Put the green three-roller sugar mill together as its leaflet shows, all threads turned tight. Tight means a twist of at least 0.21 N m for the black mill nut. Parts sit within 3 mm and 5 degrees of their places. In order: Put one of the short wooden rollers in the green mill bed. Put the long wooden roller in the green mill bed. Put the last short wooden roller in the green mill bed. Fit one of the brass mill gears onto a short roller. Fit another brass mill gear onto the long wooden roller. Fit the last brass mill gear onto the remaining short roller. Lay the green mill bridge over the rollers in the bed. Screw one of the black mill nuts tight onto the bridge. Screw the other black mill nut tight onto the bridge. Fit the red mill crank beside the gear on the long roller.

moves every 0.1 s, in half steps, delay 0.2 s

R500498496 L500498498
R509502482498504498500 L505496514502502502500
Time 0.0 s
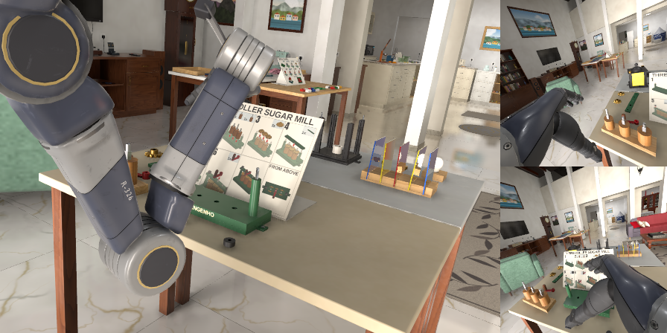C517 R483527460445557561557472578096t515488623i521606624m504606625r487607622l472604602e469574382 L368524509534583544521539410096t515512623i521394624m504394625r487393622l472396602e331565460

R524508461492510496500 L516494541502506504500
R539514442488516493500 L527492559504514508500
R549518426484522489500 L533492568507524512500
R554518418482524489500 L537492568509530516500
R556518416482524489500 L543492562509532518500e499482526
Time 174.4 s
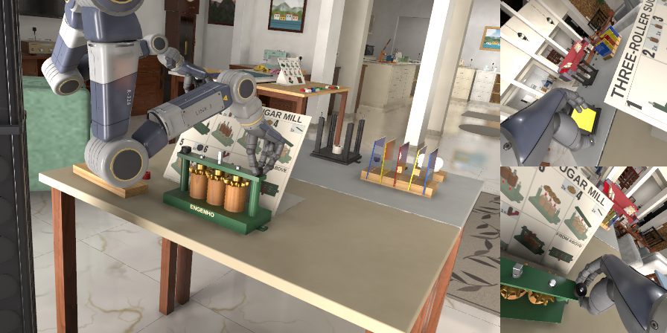C517 R513580508500600499575501566015t505527623i525556625m505558624r490543556l478542551e443561442 L462558631519594529408527473050t515486625i524421625m506421625r490459566l479461560e366543572

Rt522526492i496486494
R492496506500502500500t523529490i496484493m500491496
R492496506500512500500t524536485i495480491m500487494
R492496506500522500500t524537484i495479490m500487493
R492496508500528500500i494479489
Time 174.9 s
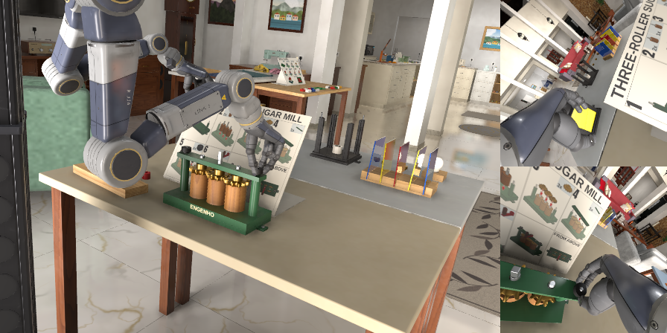C517 R513580508500600500578500562015t506527623i525557625m506557624r490543556l478542551e442561442 L462558631519594529408527473050t515486625i524421625m506421625r490459566l479461560e366543572

R490496510500528500500i492478488
R490496510502528500500
R487496513502526500500t511535485i497482492
R485496515502516500500
hold
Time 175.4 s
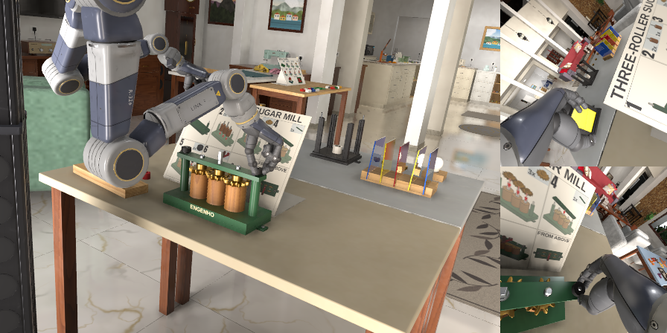C517 R514580507500600500592500540012t507529623i522558625m507554623r490543556l478542551e443561442 L462558630519594529407527473050t515486625i524421625m506421625r490459566l479461560e366543572

Rt517528488i499480491m498489493
hold
R496498502500500500500
hold
Rt518526490i496480491m501496499
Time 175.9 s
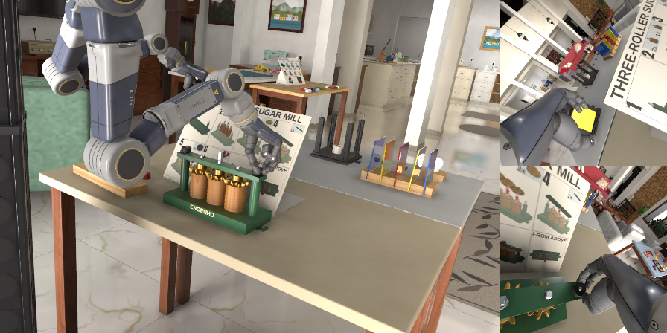C517 R514580507501600500594499535005t502535620i523558625m504552621r490543556l478542551e443561442 L462558630519594529408527473050t515486625i524421625m506421625r490459566l479461560e366543572

R494498508i496479490m501499501
Rt516523492i496481491m501499500
R489496514t507511497i500490496m500499499
R485494523502496502500t498499499i506500500m499500499
R483496525t498498499i502501500m499501499
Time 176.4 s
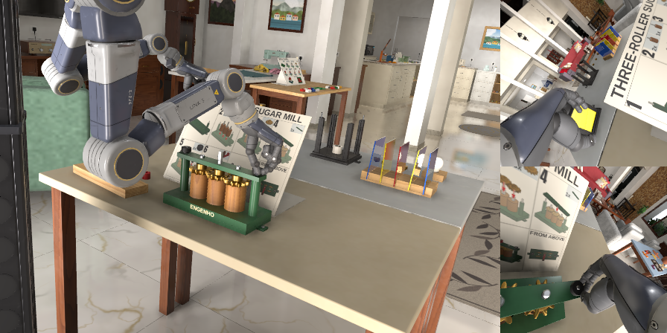C517 R514580505501600499594499534002t506536621i519558625m505549620r490543556l478542551e443561442 L462558630519594529408527473050t515486625i524421625m506421625r490459566l479461560e366543572

Rt500497500i501502500m499503500
Rt501496500i501503500m500504500
Rt505489502i501510500m499514503r500499502l500499501
Rt510483503i500516499m501523504r500498506l501498505
Rt510487503i500513499m502526504r500499504l501497505
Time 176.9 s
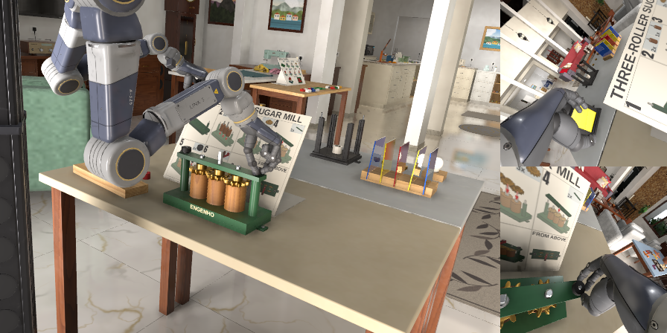C517 R513580506500600499594500535011t503531621i524563626m503553620r490543556l478542551e443561443 L462558630519594529408527473050t515486625i524421625m506421625r490459566l479461560e366543572

Rt508493502i500506500m504518503r500497504l501498505
Rt504500501m502504501r500498504l500500503
R498498494i500499501m501497501l500500503
Ri500499500m500495500
R500498498r500500502
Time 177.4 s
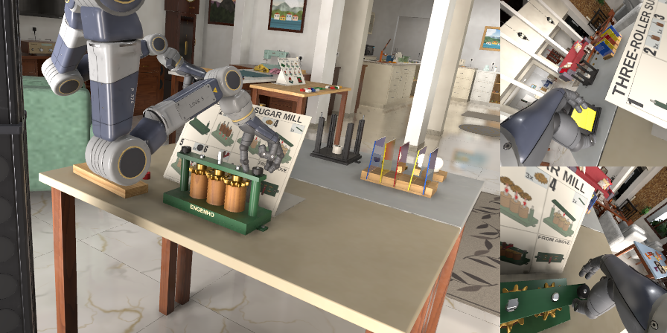C517 R512579509500600500593500536045t515517624i524576625m506579625r490539563l478539557e444561443 L461559631519594528408527473050t515486625i524421625m506421625r490459566l479461560e366543572

R500496500l501500501
Rr500501501
Rr500501501
R498498496
hold
hold
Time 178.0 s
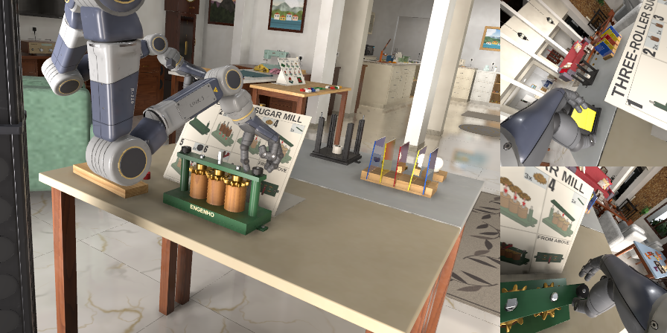C517 R512579509500600500593500536042t515518624i524575625m506575625r490540565l479539559e444561443 L462559631519594528408527473050t515486625i524421625m506421625r490459566l479461560e366543572

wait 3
R500498496
R498498492
R499498488
R499498488
hold
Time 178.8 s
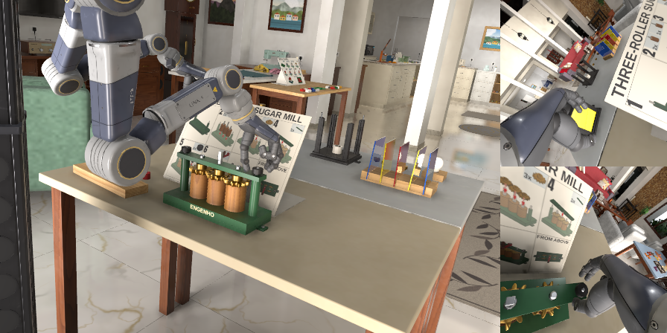C517 R512579508500600500593500536042t515518624i524575625m506575625r490540566l479539559e443561443 L462559631519594528408527473050t515486625i524421625m506421625r490459566l479461560e366543572

hold
hold
R500502496t500507500i500492500m500493500
R500506496t500512500i500488500m500488500
R498504498i500488500m500488500
Rt500511500i500488500m500488500
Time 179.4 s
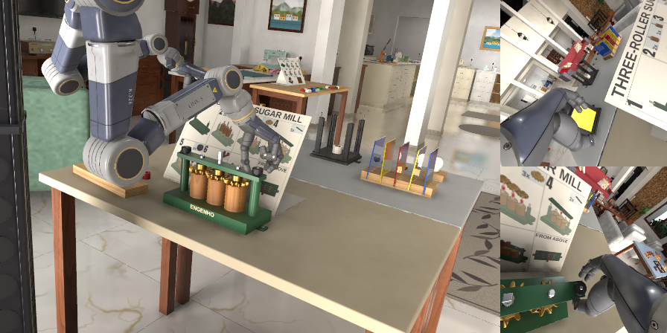C517 R512579507500600500593500536035t515521624i524572625m506572625r490540566l479539559e443561442 L462559631519594528408527473050t515486625i524421625m506421625r490459566l479461560e366543572

Rt500498500i500494500m500495500
Rt501507498i499496498m500497498
Rt503522492i497491496m500491495r500500497l500500498
Rt504536485i497485493m499486492
Rt505537484i497483493m499484492r500500497l500500497
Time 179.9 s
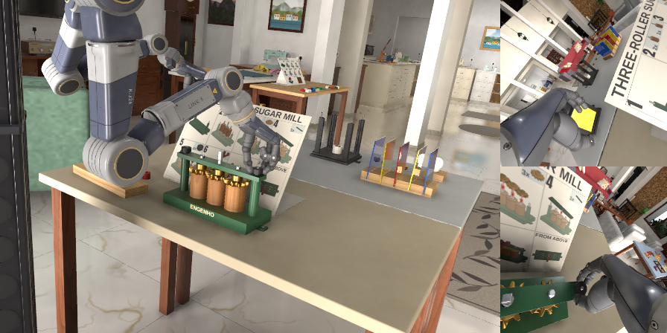C517 R512579507500600500593500536021t515527625i524562626m506562625r490540566l479539559e443561442 L462559631519594528408527473050t515486625i524421625m506421625r490459566l479461560e366543572

Rt505536484i497481493m499483492r500500497
R500498498r500500497l501501498
Rr500500497l501501498
Rt506536484r500500497l501501498
R500498498500502500500
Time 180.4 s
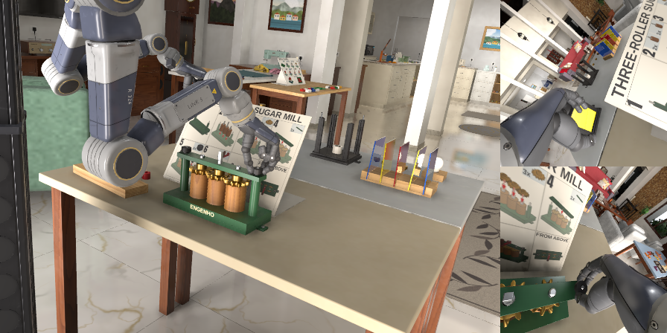C517 R512580507500600500593500536018t514529624i524562625m506562625r490540561l479540556e442561442 L462559631519594528408527473050t515486625i524421625m506421625r490459566l479461560e366543572

R500498498500512500500r500501497l500500498
R500498498500522500500
R500498498500526500500l500500498
R500498498500528500500
R500498498500528500500t509536484m499483492r499501499l500501499
R500498496500528500500
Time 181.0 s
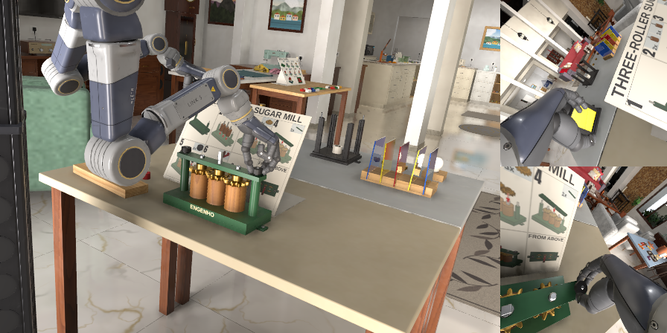C517 R512580507500600500597500523017t512529624i524561625m506562625r491541557l479541552e444561443 L462559631519594528408527473050t515486625i524421625m506421625r490459566l479461560e366543572

R500498496500528500500t512536484m500482491r499501499l500501499
R500498496500526500500
R498498496500516500500t515536484r500502499
R498498498
hold
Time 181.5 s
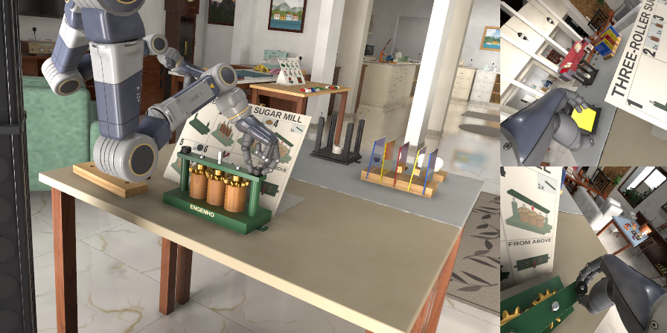C517 R512580507500600500600500497017t508530623i525560625m507562625r490542556l478542551e446560447 L462559631519594528408527473050t515486625i524421625m506421625r490459566l479461560e366543572

Rt516537483i496483493m497481491
R498498498500504500500
R498498498500512500500t517537483
R500498498500522500500
R500498500500528500500t517536483i495480491m502487493
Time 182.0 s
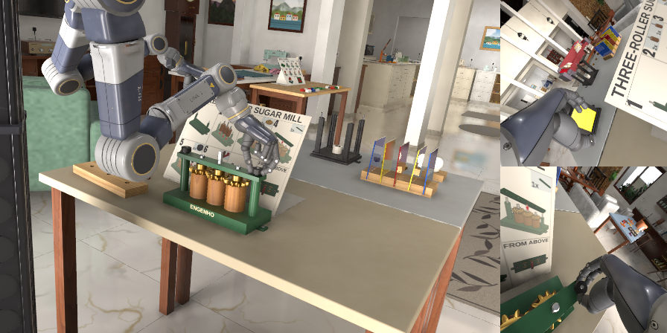C517 R512580507500600500600500493015t509530623i525561625m504560624r490543555l478542551e447560447 L462559631519594528408527473050t515486625i524421625m506421625r490459566l479461560e366543572

R500498502500530500500
R500498502502528500500
R500498502502526500500
R500498500500518500500t518537483i496478491
Rt511536483i496479491m500484492
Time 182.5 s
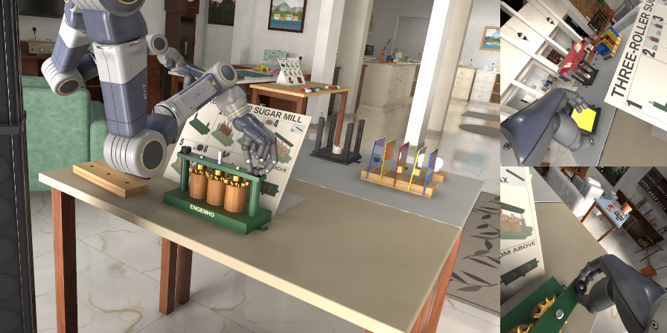C517 R512580507500600500595500470017t515530624i524562625m505561624r490543555l478542551e450559451 L462559631519594528408527473050t515486625i524421625m506421625r490459566l479461560e366543572

hold
hold
R500498500500514500500
R500498500500526500500
R500498500500528500500
R500498498502528500500
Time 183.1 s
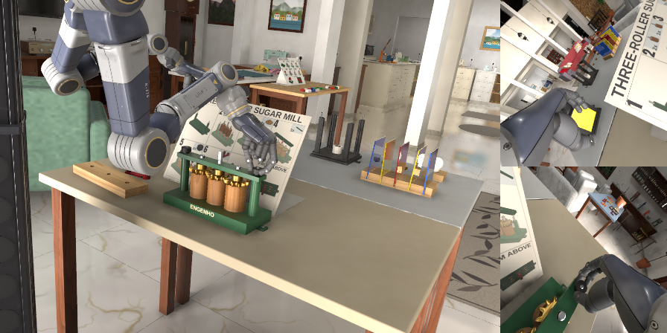C517 R512580507500600500593500464016t517530624i526561625m505561624r490543555l478542551e451558454 L462559631519594528408527473050t515486625i524421625m506421625r490459566l479461560e366543572

R500498498502530500500
R500498498500528500500
R500498496500518500500
hold
hold
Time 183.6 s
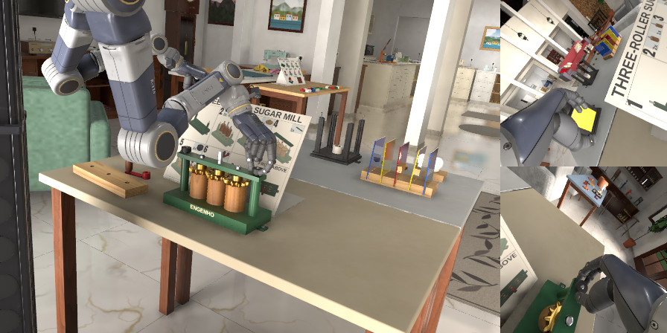C517 R512580507500600500581500442017t514530624i526561625m505563625r490543555l478542551e454557460 L462559631519594528408527473050t515486625i524421625m506421625r490459566l479461560e366543572

R500498496500514500500
R500498496500526500500t514534484
R500498498500530500500t514533485i495480492m500484493
R502498500500530500500t515533486i495481492e496488534
R502498500502530500500t515533486e480488543
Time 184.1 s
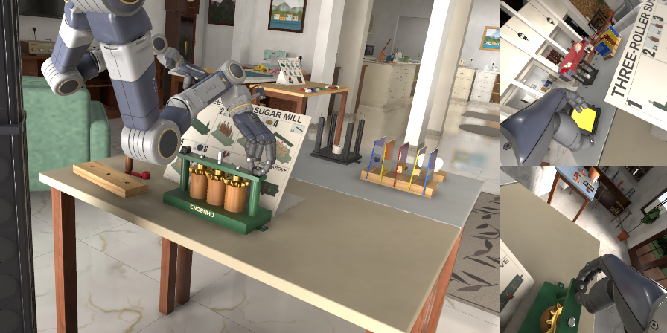C517 R512579507500600500573500431017t513530624i525561625m506562625r490543555l478542551e455556462 L461559631519594528408527473050t515486625i524421625m506421625r490459566l479461560e366543572

R498500498500528500500t506531487i496484493e474486545
R492498498500528502500t494518493m498483492e476484545
R488496503502524500500t490508497i499489496m498487494e478482543
R488498505500514500500e487488527
Rm499487494
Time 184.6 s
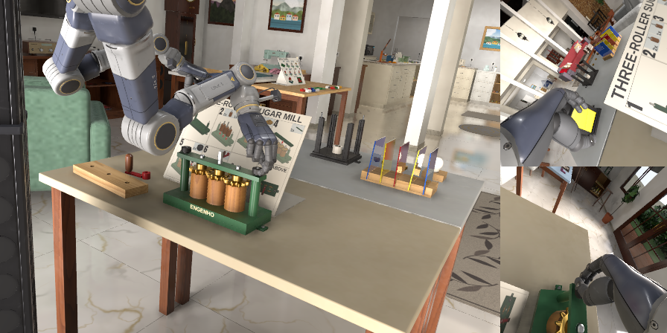C517 R514580506500600500551500414000t529551616i522555623m507558624r490543555l478542551e451552473 L462559631519594528407527473050t515486625i524421625m506421625r490459566l479461560e366543572

Rt491510496i498488496m500485494
hold
R488498505t493509496
R488496505t492499500i500496498m498493496r500499502l500499501
R488490507t491478506i501512501m499507500r500498506l501499503e494496510
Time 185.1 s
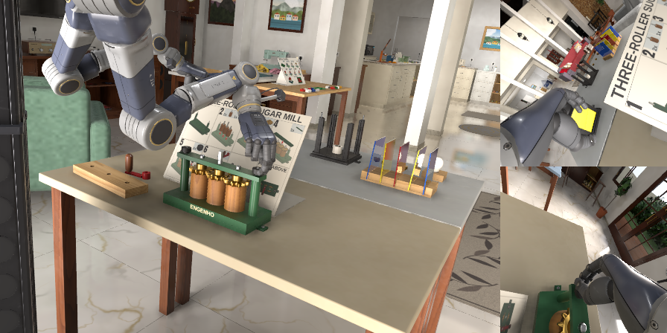C517 R514579506501600500545499411000t529551618i523555624m508558625r490543555l478542551e449551476 L462559631519594528408527473050t515486625i524421625m506421625r490459566l479461560e366543572

R488484507t489465507i502521501m498517500r500499506l501498507e491492516
R490482504t488462507i501518501m499519500r500498508l500499505e491492516
R492486498t486469502i500514500m499516500e491494514
R498484496t494490500m500507500l500500502e493492514
R502486496t498499500e495492514
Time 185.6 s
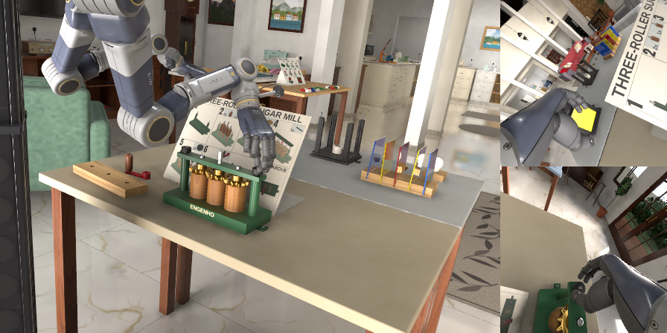C517 R512577507500600500545500411035t520523624i524573626m507573625r490541562l479540556e447550478 L461559631519594528408527473050t515486625i524421625m506421625r490459566l479461560e366543572

R502488498500494500500t501504500m500499500r500500501e492496510
R498492498500466500500l500500501e476508491
R498496498500436500500e470526459
R498498496500424500500
R498498496500422500500
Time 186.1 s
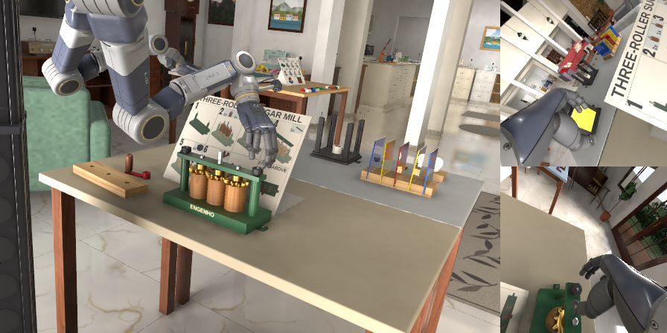C517 R512573507500600500555500417050t515514624i524579625m507580625r490540566l478540559e444550479 L462559631519594528408527473050t515486625i524421625m506421625r490459566l479461560e366543572

R500500498500420500500l501499501
R500500498500420500500
R498498498500422500500
R498498498502422500500
R498500498502422500500
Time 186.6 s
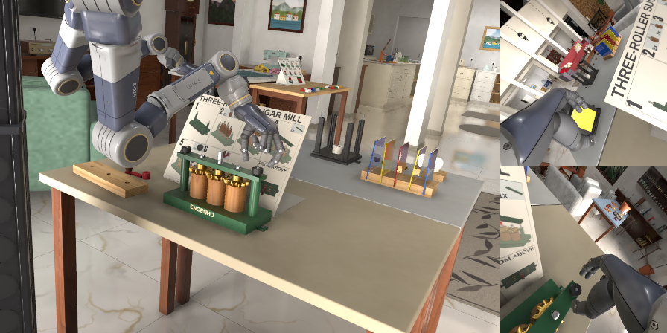C517 R512573507500600499597500478050t515514624i524579625m506579625r490540566l479539560e440558461 L462559631519594528408527473050t515486625i524421625m506421625r490459566l479461560e366543572

R498500496500422500500
R498500496500422500500
R500498498502426498500
R500498498502454498500
hold
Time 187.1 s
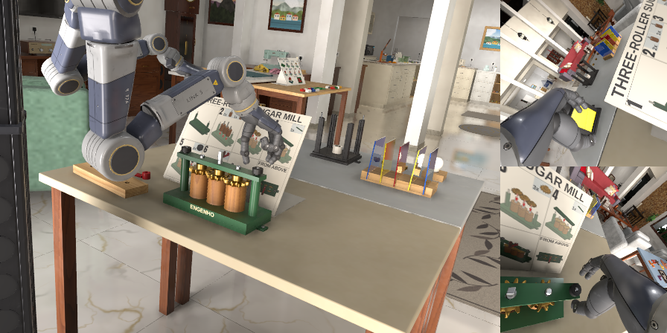C517 R512573507500600499586501551050t515514624i524579625m506579625r490540566l479539560e440560449 L462559631519594528408527473050t515486625i524421625m506421625r490459566l479461560e366543572

R498500498500498500500
hold
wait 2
Rt500497501i499504501m499495498
Rt500489501i497513501m499479488
Rt500480500i495519500m499467469
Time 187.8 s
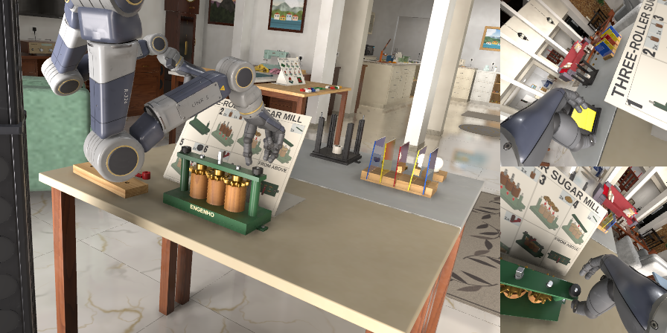C517 R512573507501600500574500567050t515514624i524579625m506579625r490540566l479539560e440560449 L462559631519594528408527473050t515486625i524421625m506421625r490459566l479461560e366543572

Rt500478498i494520498m500471460
Rt500484497i494514497m501485466
Rm501498482
Rt500497499m501499491
Rm500500495
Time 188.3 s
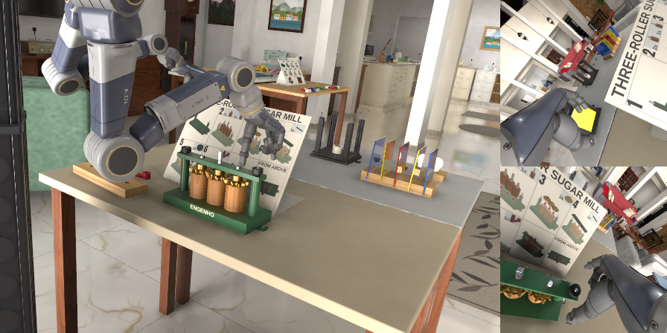C517 R512573507500600500574500567067t515491624i517603625m506544584r490540566l479539560e440560449 L462559631519594528408527473050t515486625i524421625m506421625r490459566l479461560e366543572

Rt500505502i500494502
R498502496t500518502i500483502
R498504496i500483501
R498508498
R500510498t500509499i500490499
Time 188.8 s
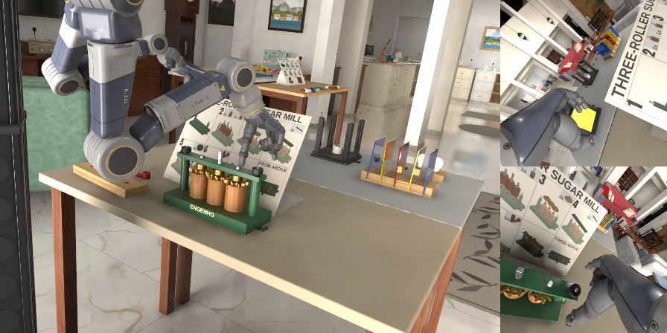C517 R512573507500600500574500567062t515494624i515598626m506544575r490540566l479539560e440560448 L462559631519594528408527473050t515486625i524421625m506421625r490459566l479461560e366543572

R500510498t500511500i500487500
R498512496t500512500i500487500
R498512496t500504500i500497500
R498510498t501515498i502486498m500500498r500500498l500501498
R498510498t500502500i500498500m500500499r500500499l500501500
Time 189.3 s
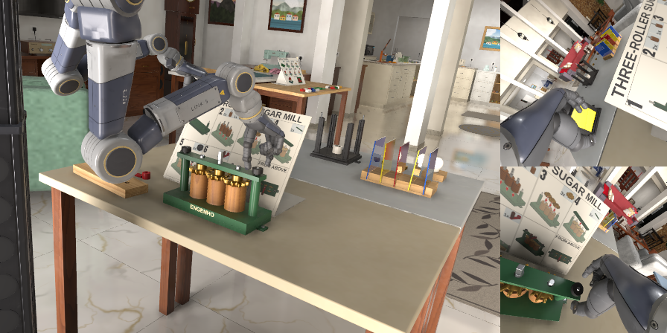C517 R512576507500600500574500567030t515515625i515576625m506544575r490540566l479539560e439560447 L462559631519594528408527473050t515486625i524421625m506421625r490459566l479461560e366543572

R500508498t500502500m500500501r500501500
R500506498m500500501r500500501l500500501
R500504498
R498502498
hold
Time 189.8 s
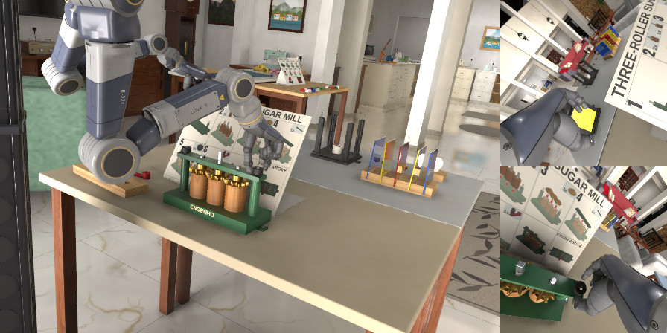C517 R512579507500600500574500567023t515520624i515573625m506544574r490541566l479540560e439561445 L462559631519594528408527473050t515486625i524421625m506421625r490459566l479461560e366543572

hold
Rt500503500i500499500
Rt500506500i500496500
hold
Rt500505500i500496500
Rt500504500i500496500
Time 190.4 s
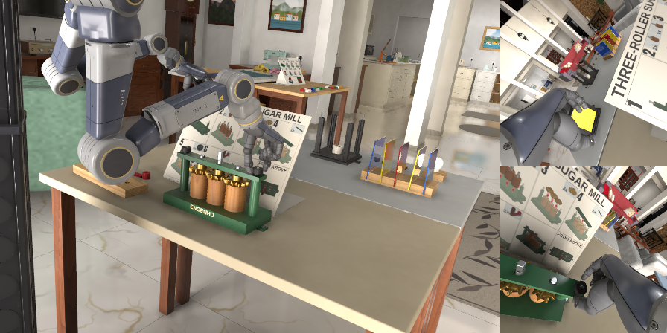C517 R512579507500600500574500567018t515524624i515571625m506544574r490540566l478540560e439561445 L462559631519594528408527473050t515486625i524421625m506421625r490459566l479461560e366543572

Rt500499500i500496500
Ri500496500
Ri500496500
Rt500502500i500499500
Rt500509498i500493498m500500499r500500498l500500499
Rt501514497i501489497m500500497r500500497l501500497
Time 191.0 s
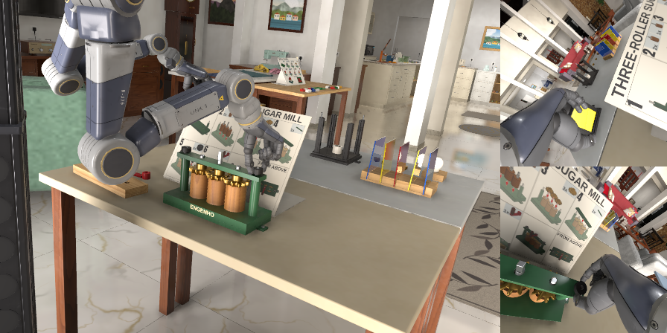C517 R512579507501600500574500567015t515525624i516566626m506544574r490540566l478540560e439561445 L462559631519594528408527473050t515486625i524421625m506421625r490459566l479461560e366543572

Ri501489497
Rt501512497i502488497m500500497r500500497
Rt500512497m500500497r500500497l501500498
Rt500513497i502488496m500500497l500500498
Ri502487496m500500497r500500497l500500498
Rt500515496i502486496m500500497l500500498
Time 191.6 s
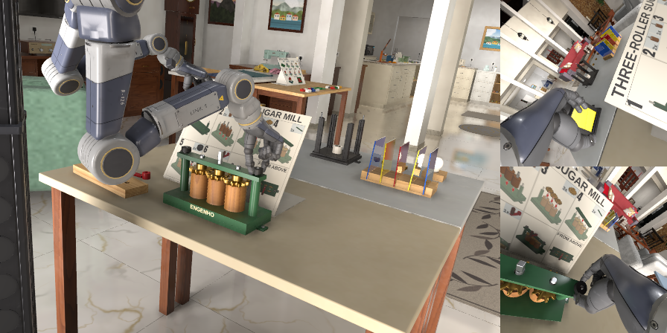C517 R512579507500600500574500567011t516528624i515564625m506544570r490540562l479540556e438561445 L462559631519594528408527473050t515486625i524421625m506421625r490459566l479461560e366543572

Rt500517495i502484495m500500497r500501497l500501498
Rm500500497l500501498
Rt501517495m500500497r500501498l500501498
Rl500501498
Rm500501498r499501498
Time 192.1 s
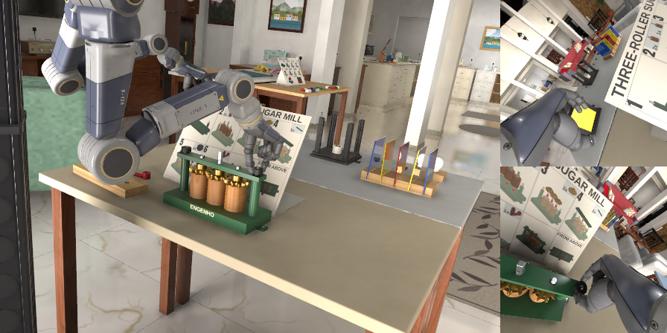C517 R512579507500600500574500567011t515528624i515564625m506544565r490541558l479541553e439561445 L462559631519594528408527473050t515486625i524421625m506421625r490459566l479461560e366543572

hold
hold
Rt500517495r500502499
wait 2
Rt501512497i502488497m500500501r500499501l500500501
Rt500498500i500502500m500500502r500499502
Rt499495500i501505500m500500503r500499503l500499502
Rt494496500i506503500l501499502
Rt488501500i511499500m500500502r500499502l501499502
Rt485506500i514495500m500500502r500499502
